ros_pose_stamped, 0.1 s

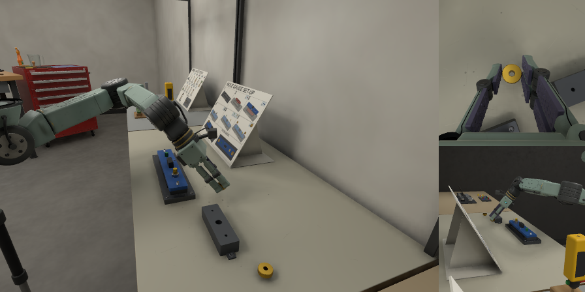R 732 -304 860, 54 -31 -78, -50 -87 0, 29. Camera 425 -815 1206, 47 80 -37, 86 -50 2
pose: {position: {x: 0.7324, y: -0.3036, z: 0.8601}, orientation: {x: 0.913, y: -0.243, z: 0.318, w: 0.085}}
gripper: {position: 0.0290}

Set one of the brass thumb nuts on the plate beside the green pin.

pose: {position: {x: 0.7245, y: -0.2653, z: 0.8931}, orientation: {x: 0.922, y: -0.211, z: 0.316, w: 0.074}}
gripper: {position: 0.0000}
